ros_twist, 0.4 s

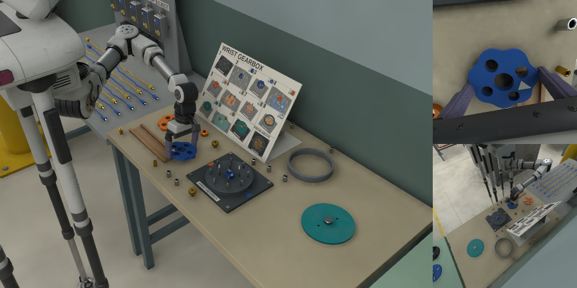R 515 -169 23, -17 0 -99, -98 -10 17, 109. Base. Camera -139 -1209 998, 49 62 -62, 78 -63 -2

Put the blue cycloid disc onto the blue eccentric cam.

twist: {linear: {x: -0.001, y: 0.000, z: 0.015}, angular: {x: 0.01, y: -0.06, z: 0.00}}
gripper: {position: 0.098}
cmd_vel: {linear: {x: 0.000, y: 0.000}, angular: {z: 0.000}}
